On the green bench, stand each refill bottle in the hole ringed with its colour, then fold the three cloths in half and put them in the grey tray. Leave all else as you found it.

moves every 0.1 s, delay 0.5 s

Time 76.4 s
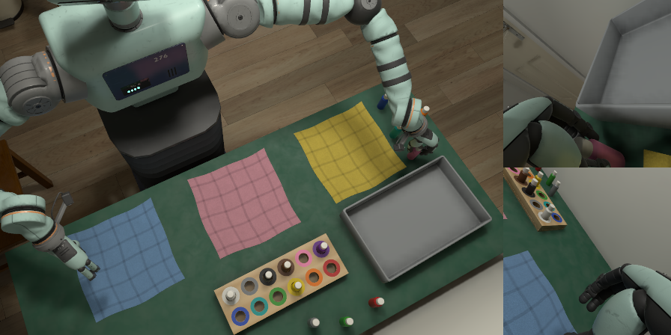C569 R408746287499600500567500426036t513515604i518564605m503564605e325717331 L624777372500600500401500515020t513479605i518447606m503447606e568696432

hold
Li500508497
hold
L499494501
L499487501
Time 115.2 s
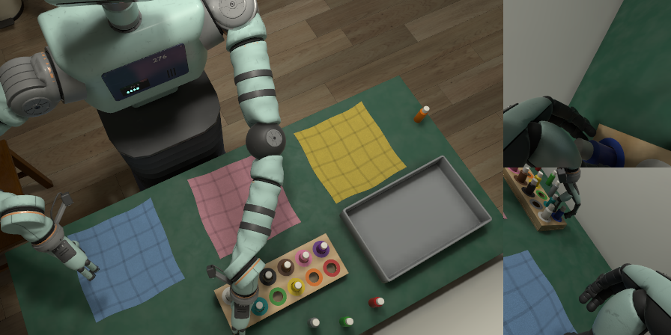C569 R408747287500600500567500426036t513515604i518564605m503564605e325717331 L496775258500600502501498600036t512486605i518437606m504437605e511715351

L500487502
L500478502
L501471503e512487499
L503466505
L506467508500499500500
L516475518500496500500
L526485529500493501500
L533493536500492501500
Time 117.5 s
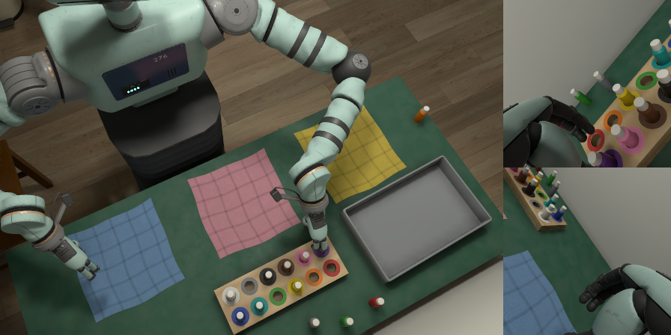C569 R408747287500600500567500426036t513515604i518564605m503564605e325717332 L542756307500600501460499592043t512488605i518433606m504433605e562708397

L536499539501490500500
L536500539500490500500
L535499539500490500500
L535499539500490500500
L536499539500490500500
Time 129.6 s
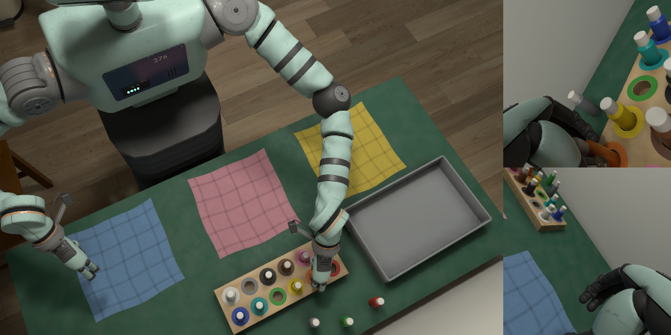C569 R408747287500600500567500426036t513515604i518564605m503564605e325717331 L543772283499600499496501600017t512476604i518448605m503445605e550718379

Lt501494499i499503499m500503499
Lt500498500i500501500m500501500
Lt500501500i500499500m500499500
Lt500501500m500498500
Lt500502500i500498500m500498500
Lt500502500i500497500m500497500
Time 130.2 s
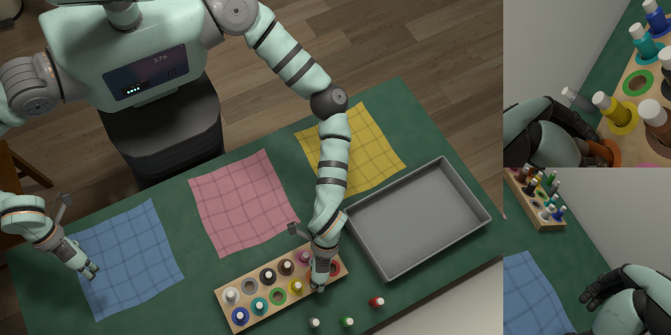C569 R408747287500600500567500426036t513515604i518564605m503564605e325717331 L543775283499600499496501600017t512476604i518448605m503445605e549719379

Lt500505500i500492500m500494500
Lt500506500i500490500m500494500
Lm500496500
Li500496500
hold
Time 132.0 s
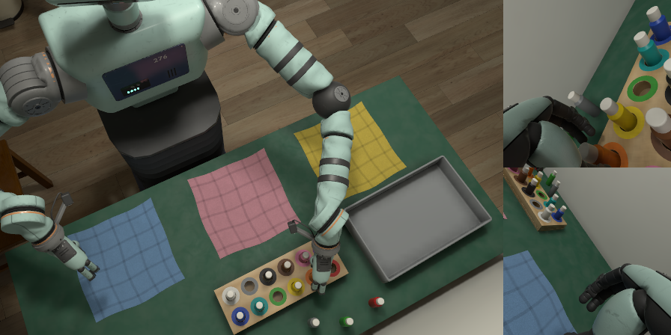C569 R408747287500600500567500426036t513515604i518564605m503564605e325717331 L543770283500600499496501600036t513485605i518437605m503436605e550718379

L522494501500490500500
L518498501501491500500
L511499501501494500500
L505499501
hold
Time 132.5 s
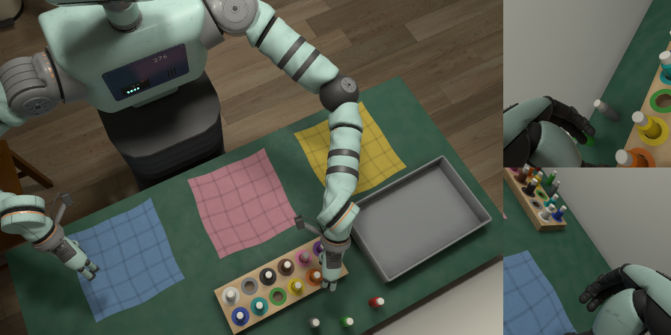C569 R408747287500600500567500426036t513515604i518564605m503564605e325717331 L547756283500600500491500600036t513485605i518437605m503436605e553710380

hold
hold
L500498501
R500498501
Re500501497 L500498501e502503499
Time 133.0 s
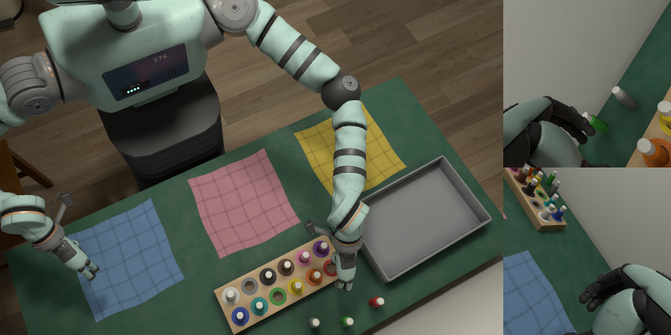C569 R408747287500600500567500426036t513515604i518564605m503564605e325717332 L554756283500600501480499598036t513485605i518437605m503436605e554708379

Le503505499
R500498501e499502495 L500498501e504507499
R500496501e499501495 Le505506499
Re499502494 L500497502e506508499
Re499502494 Le507509499
Re499502494 Le507510498
Re499503493 L500497501e507511498
Re499504493 Le508511497
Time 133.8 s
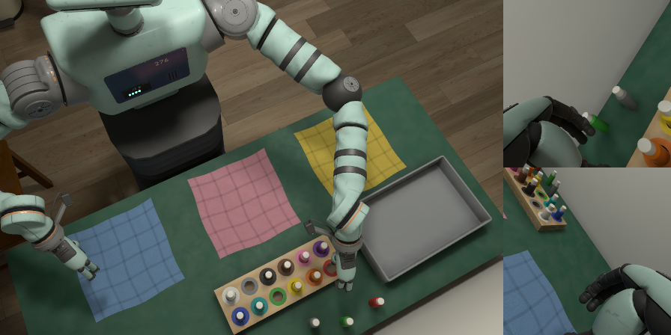C569 R408746287500600500567500426036t513515604i518564605m503564605e324717330 L554756283500600501480499598036t513485605i518437605m503436605e555710379

Re500505493 L500497501e509512497
Re500507493 Le508513496
Re501508494 Le508513496
Re502510493 Le508513496
Re502512493 Le508514495
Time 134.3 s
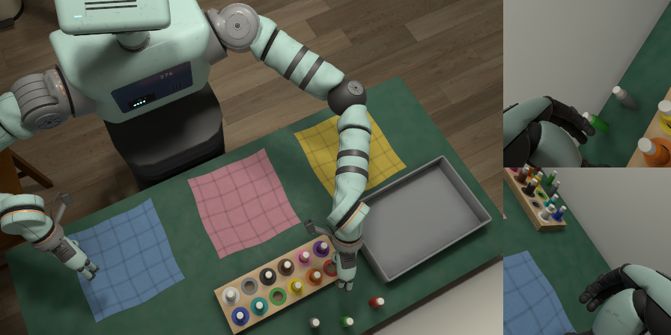C569 R408746287499600500567500426036t513515604i518564605m503564605e324718327 L554756283500600500480499598036t513485605i518437605m503436605e559715379

Re503513492 Le507514495
Re504514492 Le507513495
Re504514491 Le507513494
Re505515490 Le507515493
Re506516489 Le506516493
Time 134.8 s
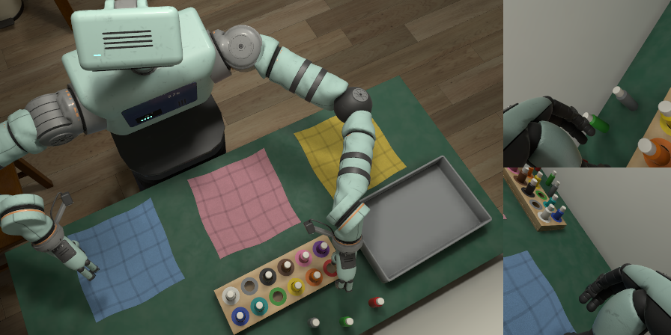C569 R408746287500600500567500425036t513515604i518564605m503564605e324723324 L554756283500600500480499598036t513485605i518437605m503436605e564722378

Re506514490 Le505515493
R499499502e505511491 L500499501e505513493
Re505510492 Le504512494
R500499501e505509491 Le503511494
Re504507493 Le502509494
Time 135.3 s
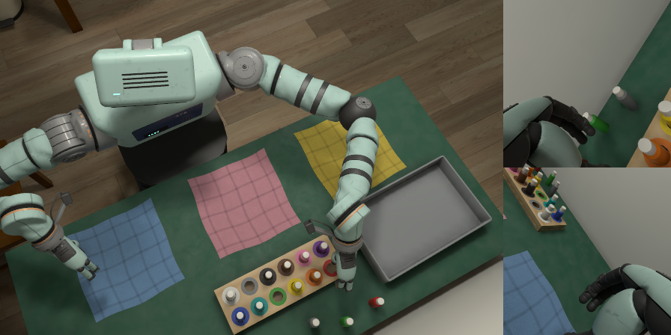C569 R408746287500600500567500426036t513515604i518564605m503564605e326731320 L554755283500600500480500598036t513485605i518437605m503436605e568729376

R500500501 L500500502
R500500501e503505495 L500500501e501507496
Re503504495 L500500501e501507496
Le500507495
hold
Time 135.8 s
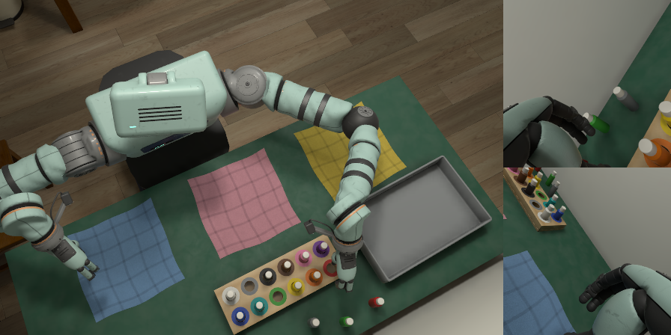C569 R408746287500600500567500426036t513515604i518564605m503564605e328738315 L554755283500600500480500598036t513485605i518436605m503436605e571735373

hold
L499500502
hold
hold
L504500498500499500500t500504500i500496500m500496500
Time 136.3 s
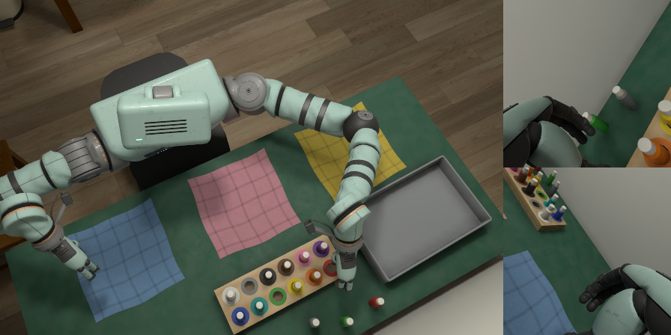C569 R408746287500600500567500426036t513515604i518564605m503564605e330741313 L555756283500600500480499598036t513485605i518436605m503436605e572738372

L508500496
L515500493500498499500i500497500m500497500
L522500490500497499500
L526500487499497500500
L528501485499496500500
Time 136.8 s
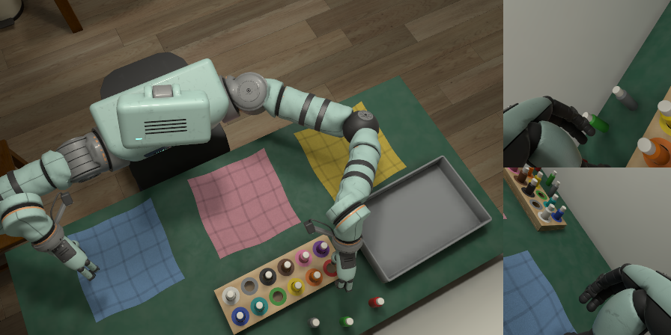C569 R408746287500600500567500426036t513515604i518564605m503564605e329741313 L554756283500600501480499598036t513485605i518436605m503436605e572738372

L530501484499496500500
L530501484500496499500
L530502485500496499500
L527504487499496499500
L521510490499497499500
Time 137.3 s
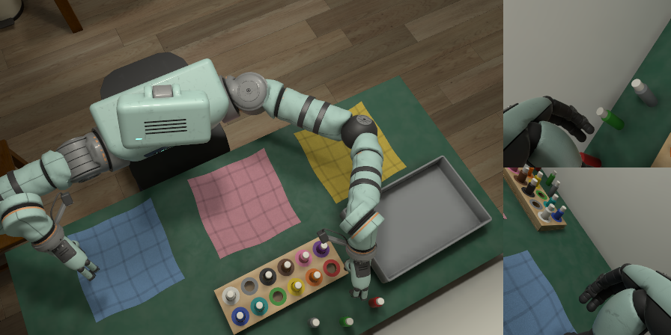C569 R408746287500600500567500426036t513515604i518564605m503564605e329741313 L564756278500600500476499597043t513488605i518433605m503433605e571739368

L513515494
L506514498
L502510501
L500504501
hold
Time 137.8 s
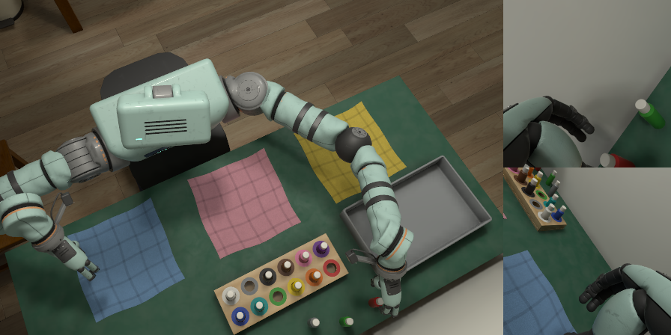C569 R408746287500600500567500426036t513515604i518564605m503564605e329741313 L580758269500600500469499595043t513488605i518433605m503433605e566739360

hold
hold
L500499502
L500500502
L499502502
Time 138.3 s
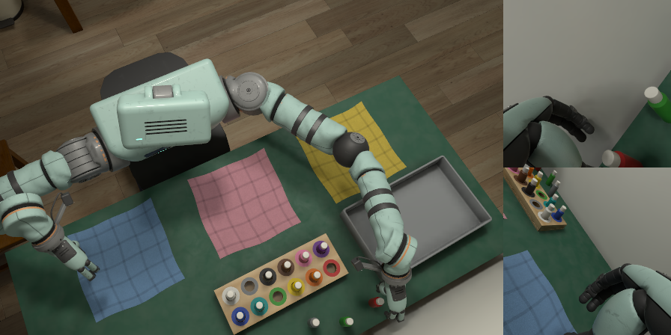C569 R408746287500600500567500426036t513515604i518564605m503564605e329741313 L584764267500600500468500595043t513488605i518433605m503433605e565742359

L499506502
L500512502500499500500
L500517502
L499518502
L499518502
L500514501
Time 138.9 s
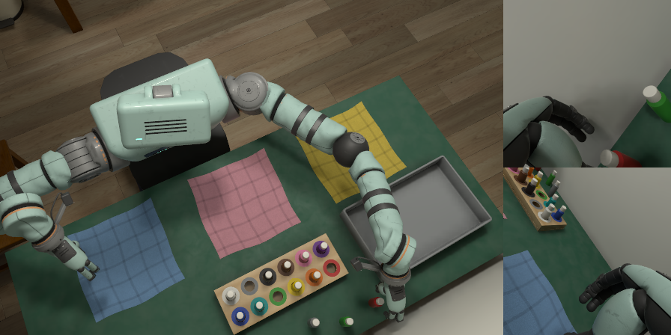C569 R408747287500600500567500426036t513515604i518564605m503564605e329741313 L583765267500600500468500595043t513488605i518433605m503433605e566743359

L500508501
L500503501
L500500502
hold
hold
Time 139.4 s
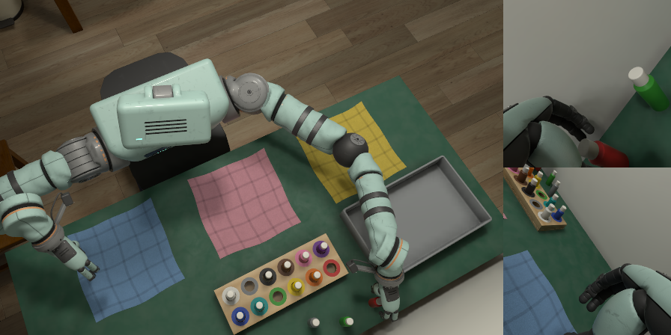C569 R408747287500600500567500426036t513515604i518564605m503564605e329741313 L584775267501600500467500594043t513488605i518433605m503433605e567747361

Lt500496500i500503500m500503500
Lt500494500i500505500m500505500
Li500505500
Lt500495500i500505500m500505500
Lt500495500i500506500m500505500
Li500506500m500505500
Lt500496500i500506500m500505500
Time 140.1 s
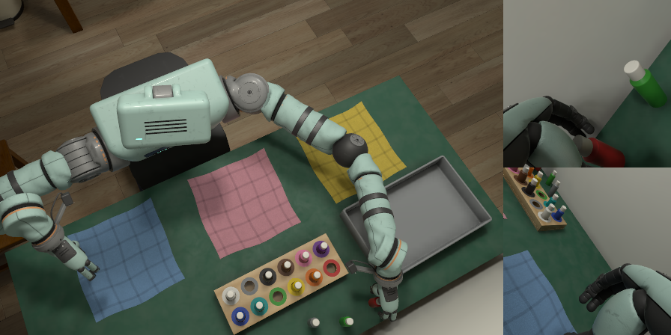C569 R408747287500600500567500426036t513515604i518564605m503564605e329741313 L584777267500600500467500594042t513488605i518433605m503433605e567749361

Lt500495500i500506500m500505500
Lt500495500i500506500m500505500
Lt500500499i500501500m500505500
Lm500505500
Lt500494499i500505499m500500499
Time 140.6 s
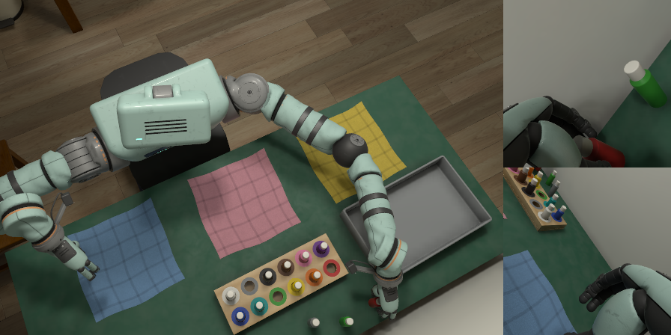C569 R408747287500600500567500426036t513515604i518564605m503564605e329741313 L584777267500600500467500594026t513480605i518442606m503441605e567749361

Lt500488498i499508498m500500499
hold
Lt501490498m500502499
Li500507498
hold
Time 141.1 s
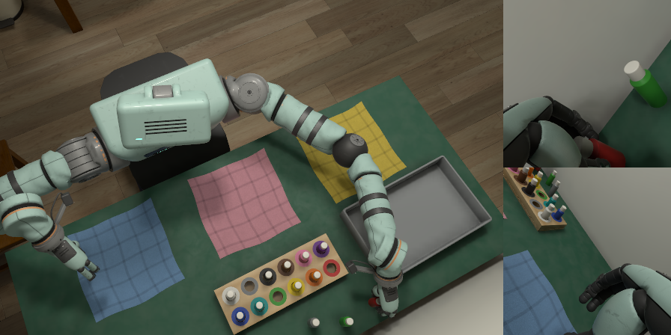C569 R408747287500600500567500426036t513515604i518564605m503564605e329741313 L584777267500600500467500594020t513479605i518446606m503447606e567749361

hold
L499494501t501490498
L499488501
L500480501t502489497i499508497
L499473502
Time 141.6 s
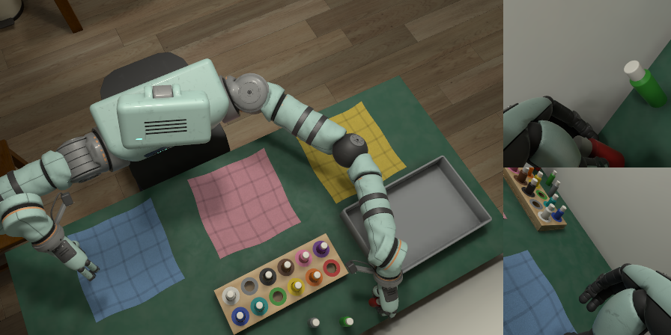C569 R408747287500600500567500426036t513515604i518564605m503564605e329741313 L584777267500600500467500594018t512477605i518447606m503446605e567749361

L495468505
L489468510500502501500
L479475518500506501500t501489497m501503499
L470484525500511501500t501488497i500509497
L465493530500513501500e513499526
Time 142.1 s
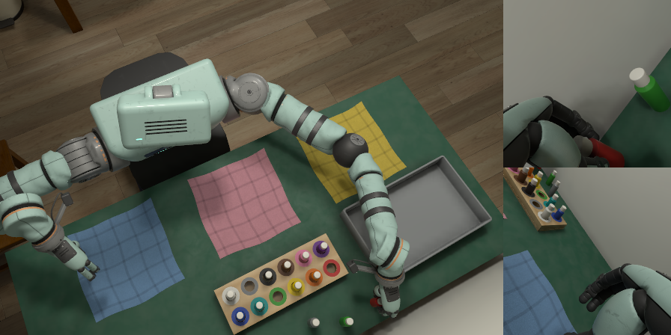C569 R408747287500600500567500426036t513515604i518564605m503564605e329741313 L584773267500600500467500594018t512477605i518447606m503446605e566747360

L463498531500514501500m500503499
L464502529500513501500
L469506526500511502500
L478512519501507502500
L486517512501503501500
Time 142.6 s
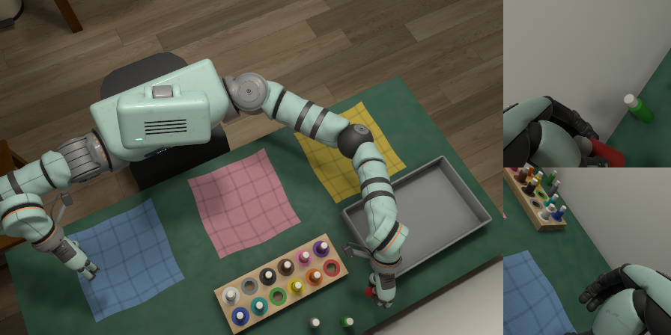C569 R408747287500600500567500426036t513515604i518564605m503564605e329741313 L575759274500600500476500597018t513477605i518447606m504446605e570742366

L492516506
L497511503
hold
L500500501
hold
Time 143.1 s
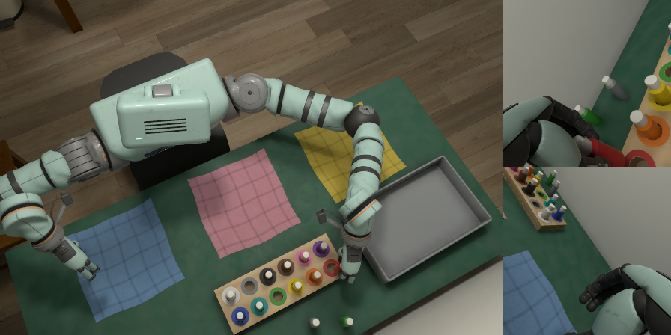C569 R408747287500600500567500426036t513515604i518564605m503564605e329741313 L558762287499600499496501600017t513477605i518447605m503446605e575743379

hold
L501501501
L501503501500501499500
L501506501
L500508501
L500508501
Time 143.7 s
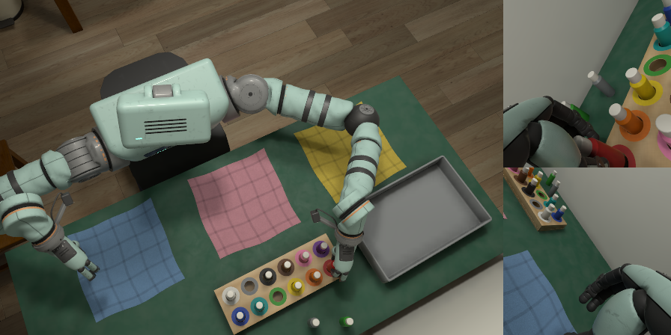C569 R408747287500600500567500426036t513515604i518564605m503564605e329741313 L556768289498600500497500600017t513477605i518447605m503446605e575745380

L500508501
L499508501
L499506501
L500503502
hold
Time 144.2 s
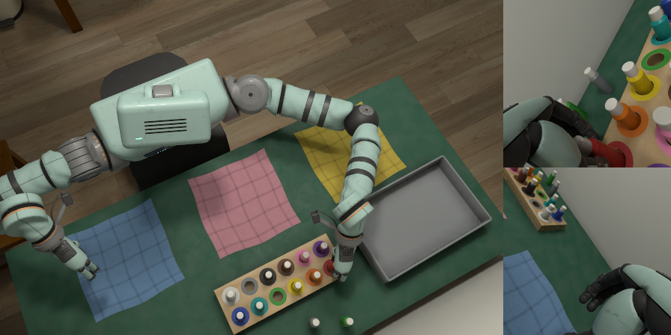C569 R408747287500600500567500426036t513515604i518564605m503564605e329741313 L556771289499600500498500600017t513477605i518447605m503446605e575746381

L500498501
hold
Lt502491498i499507498
Lt501497500i500502500m500501500
Lt500501500i500499500m500499500
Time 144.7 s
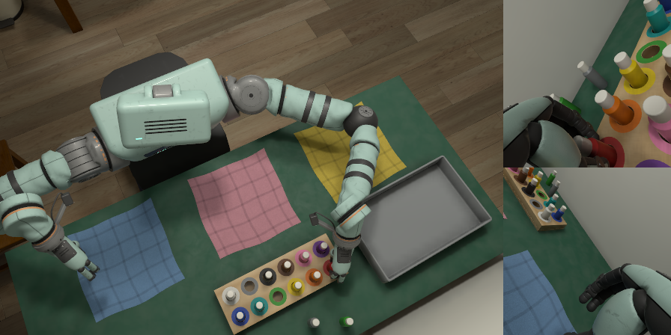C569 R408747287500600500567500426036t513515604i518564605m503564605e329741313 L556775289499600500498500600017t513477605i518447605m503446605e576748382

Li500499500m500498500
Lt500502500i500498500m500498500
Lt500502500i500498500m500497500
Lt500505500i500493500m500494500
Lt500506499i500492499m500493500
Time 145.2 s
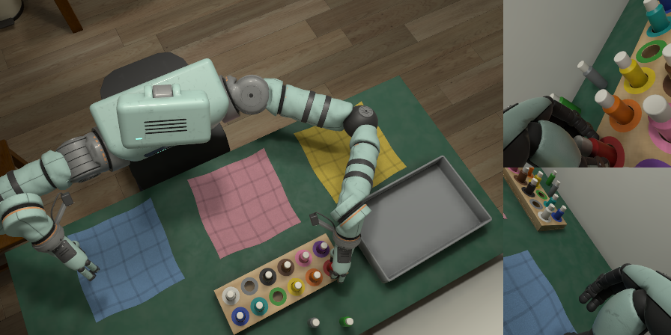C569 R408747287500600500567500426036t513515604i518564605m503564605e329741313 L556775289499600500498500600018t513477605i518447606m503446605e576748381

hold
Lt500503500i499497500m500497500
hold
hold
hold
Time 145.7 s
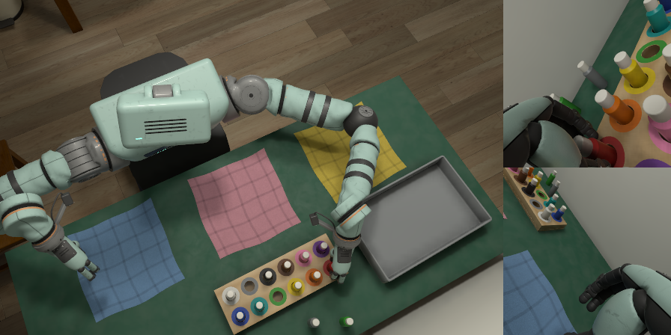C569 R408747287500600500567500426036t513515604i518564605m503564605e329741313 L556775289499600500498500600025t513480605i519443606m503442605e576748381

hold
L500494501
L500488501
L499481501
L499474501
L501468499
L502467495500499500500t500502500i500498500m500498500
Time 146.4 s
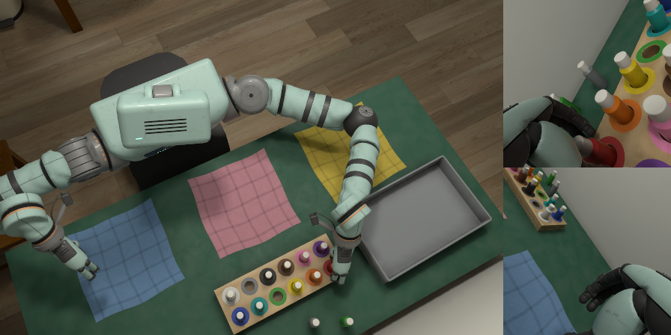C569 R408747287500600500567500426036t513515604i518564605m503564605e329741313 L556775289499600500498500600036t513485605i518437606m503437605e576748381

L503475483500497500500t500503500i500496500m500496500
L505485469500495499500
L508494459500493499500
L509499455500492499500
L509501455499492499500
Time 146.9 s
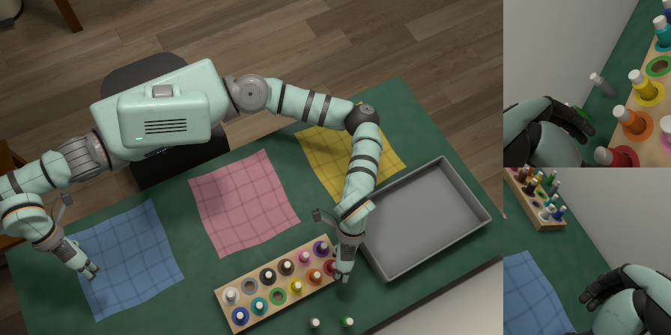C569 R408747287500600500567500426036t513515604i518564605m503564605e329741313 L556764288499600500498500600036t513485605i518437606m503437605e575743379

L508502458499493499500
L506508468499495499500
L504514479499497499500
L502514490499498499500
L501510498
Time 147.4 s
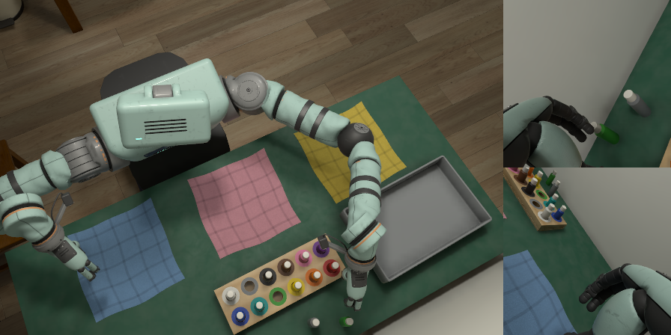C569 R408747287500600500567500426036t513515604i518564605m503564605e329741313 L560757271499600501488499599043t513488605i518433606m503433605e567740362

L501505501
hold
L500499502499500500500
hold
hold
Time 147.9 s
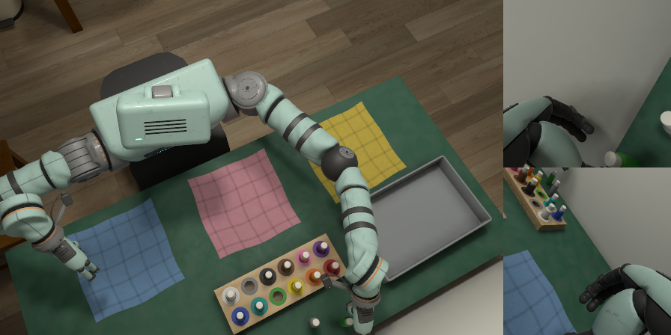C569 R408747287500600500567500426036t513515604i518564605m503564605e329741313 L563762255500600501479499598043t513488605i518433606m503433605e557740348

L500502501
L500506501
L500512502
L500517502
L500518502
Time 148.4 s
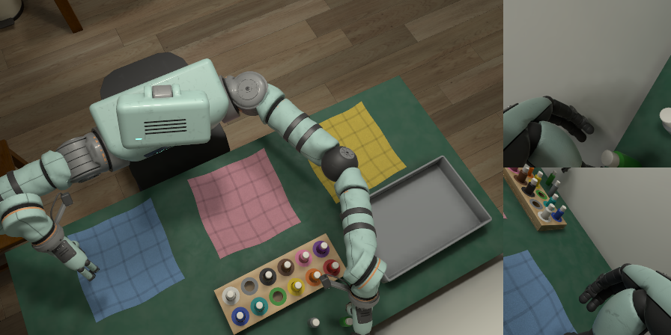C569 R408747287500600500567500426036t513515604i518564605m503564605e329741313 L563764255500600500479500598043t513488605i518433606m503433605e558742349

L500518502
L499513502
L500509502
hold
L500500501
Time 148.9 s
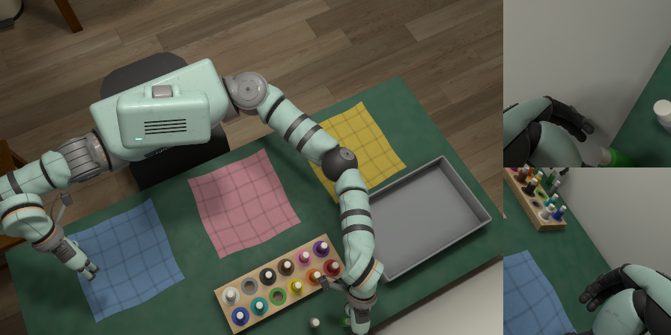C569 R408747287500600500567500426036t513515604i518564605m503564605e329741313 L563770255500600500479500598043t513488605i518433606m503433605e558745349

hold
hold
Lt500496500i500503500m500503500
Lt500494500i500505500m500505500
Lt500494500i500505500
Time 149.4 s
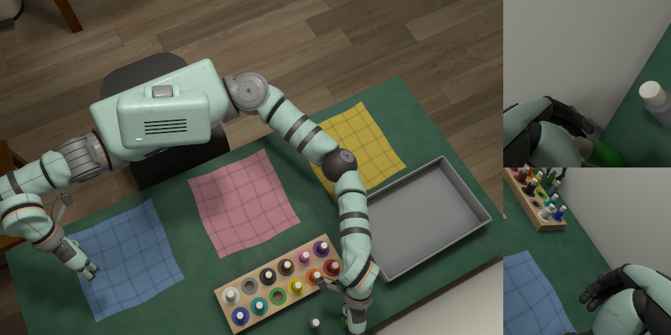C569 R408747287500600500567500426036t513515604i518564605m503564605e329741313 L563777255500600500479500598043t513488605i518433606m503433605e559749350

Lt500495500i500506500m500505500
Lt500495500i500506500m500505500
Lt500495500i500506500m500505500
Lt500495500i500506500m500505500
Lt500495500i500506500m500505500
Lt500495500i500506500m500505500
